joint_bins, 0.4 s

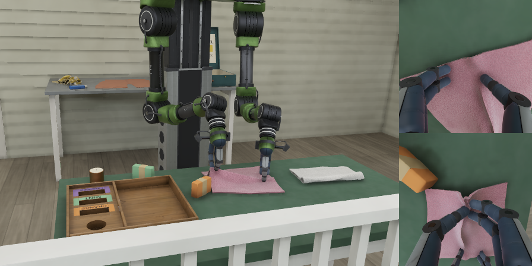R joints -18 -6 118 -20 -77 -150, 463 -139 62, 0 0 -100, -97 24 0, 0, tips 0 -2 143, 12 15 144, -12 10 147. L joints -19 2 102 13 -66 160, 509 50 19, 0 0 -100, 79 -61 0, 51, tips 0 35 145, 12 -34 146, -12 -34 147. Torso joints 629. Base. Camera 1593 -803 575, -85 44 -28, 45 89 3

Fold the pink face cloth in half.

128 128 128 128 128 128 0 128 128 128 128 128 128 128 128 128 128 128 128 128 128 128 58 128 126 128 128 129 128 128 126 128 128 128 128 128
